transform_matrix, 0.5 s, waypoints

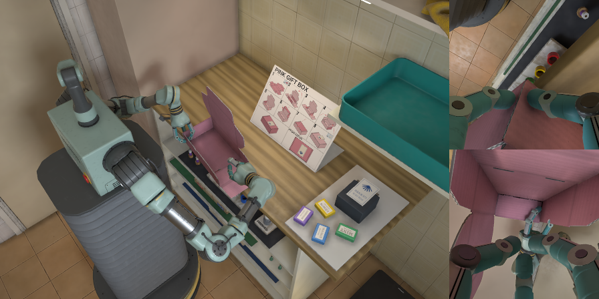R 441 -208 909, 13 92 -36, -95 22 21, 10, tips 0 -12 147, 12 7 147, -11 7 147. L 420 99 829, 2 -27 -96, 44 87 -24, 10, tips 0 12 142, 11 -12 143, -7 -8 142. Base. Camera -184 -1024 2191, 38 53 -76, 77 -63 -5
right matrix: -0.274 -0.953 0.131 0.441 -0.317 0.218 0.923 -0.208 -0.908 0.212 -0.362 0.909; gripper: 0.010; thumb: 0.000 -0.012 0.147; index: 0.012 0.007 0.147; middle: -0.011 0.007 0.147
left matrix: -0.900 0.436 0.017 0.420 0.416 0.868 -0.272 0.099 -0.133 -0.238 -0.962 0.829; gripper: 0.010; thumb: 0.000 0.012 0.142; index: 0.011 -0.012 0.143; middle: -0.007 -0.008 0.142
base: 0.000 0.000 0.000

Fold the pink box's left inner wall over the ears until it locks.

right matrix: -0.550 -0.810 0.205 0.451 -0.416 0.478 0.774 -0.116 -0.724 0.340 -0.600 0.922; gripper: 0.000; thumb: 0.000 -0.004 0.145; index: 0.002 0.002 0.144; middle: -0.001 0.001 0.145
left matrix: -0.901 0.434 0.010 0.420 0.414 0.867 -0.276 0.099 -0.129 -0.244 -0.961 0.824; gripper: 0.000; thumb: 0.000 0.000 0.136; index: -0.007 0.004 0.131; middle: 0.008 0.005 0.130
base: 0.000 -0.001 0.000
